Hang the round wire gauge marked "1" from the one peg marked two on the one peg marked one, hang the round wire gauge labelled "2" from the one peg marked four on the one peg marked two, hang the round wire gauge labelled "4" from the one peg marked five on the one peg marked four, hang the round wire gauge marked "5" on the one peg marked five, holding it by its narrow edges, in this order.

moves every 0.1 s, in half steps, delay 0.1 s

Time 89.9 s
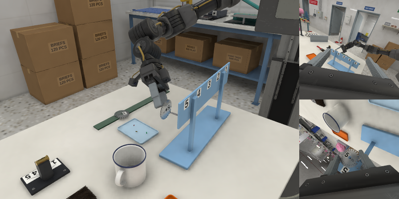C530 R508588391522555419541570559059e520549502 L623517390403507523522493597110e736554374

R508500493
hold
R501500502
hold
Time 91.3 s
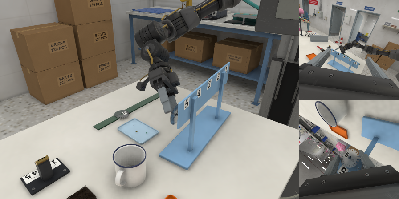C530 R514589385522555419541570559059e522551499 L623517389403507523522493597110e736554374

R504500498
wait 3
R500500500500500500515
hold
hold
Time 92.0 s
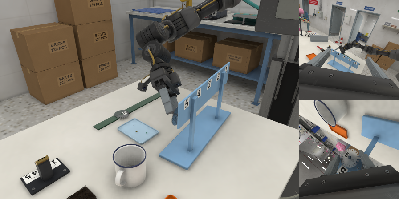C530 R515589385522555419541570559059e522552498 L623517389403507523522493597110e736554374

hold
R497498504
R483500514
R464498529
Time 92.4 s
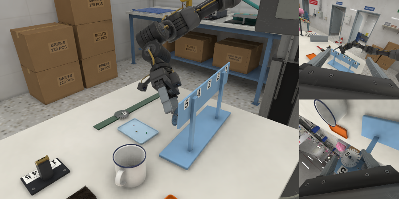C530 R515589385522555419541570559074e522552498 L623517389403507523522493597110e736554374

R447486550
R441468567
R454448578
R472434577
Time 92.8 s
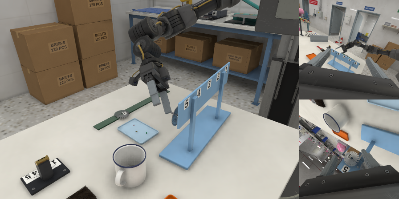C530 R506586394522555419541570559074e518549505 L623517389403507523522493597110e736554374

R487438567
R491448550
R495466532
R497480520
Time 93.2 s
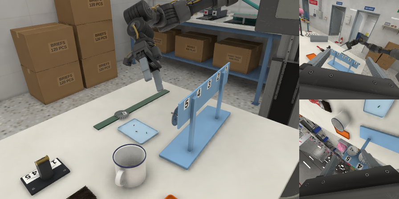C530 R501573408521555419541570559074e513544519 L623517390403507523522493597110e736554374

R499492510
hold
hold
hold
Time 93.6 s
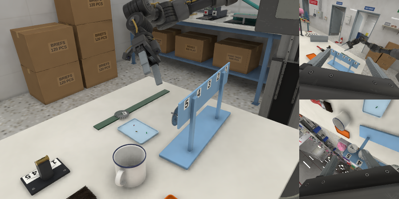C530 R501571410522555419541570559074e513543520 L623517390403507523522493597110e736554374

hold
hold
hold
hold
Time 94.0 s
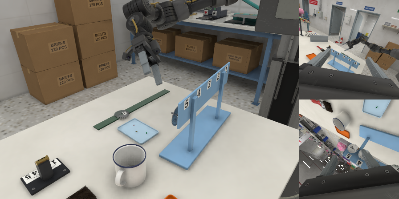C530 R501572410522555419541570559074e513543520 L623517390403507523522493597110e736554374

hold
hold
hold
hold
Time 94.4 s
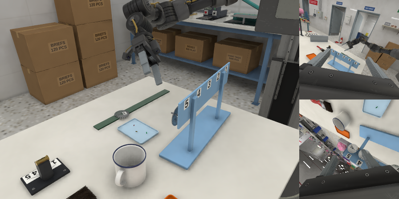C530 R501572410522555419541570559074e513543520 L623517390403507523522493597110e736554374

done
